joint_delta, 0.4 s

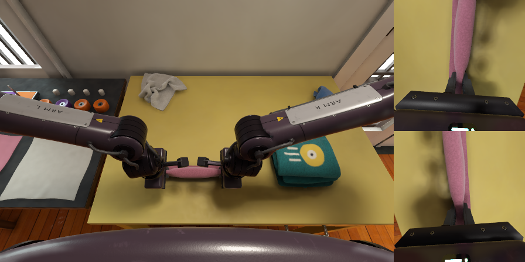R joints 94 31 -124 125 -55 -28 86, 359 -86 817, 24 10 -97, 97 0 24, 15. L joints 92 38 -122 127 -55 -30 81, 359 106 817, 25 -10 -96, -97 0 -25, 14. Torso joints 718. Base. Head 0 56. Camera 126 0 1417, 56 0 -83, 0 -100 0

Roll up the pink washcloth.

R493504521448486640471494 L506488510448483644490496 T499 B500500500
